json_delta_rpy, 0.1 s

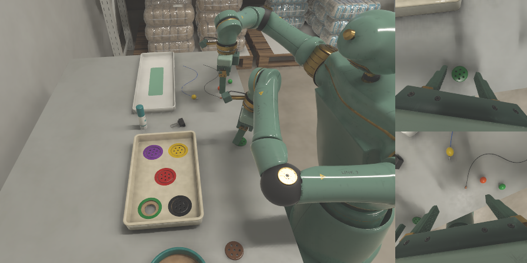R 466 -316 96, 0 0 -100, -34 -94 0, 110. L 465 -95 40, 24 -10 -96, -40 -92 -1, 64. Camera 673 515 656, -9 -72 -69, -99 14 -2

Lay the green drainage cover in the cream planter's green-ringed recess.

{"left": {"position": {"x": -1.8, "y": 0.8, "z": -5.0}}}
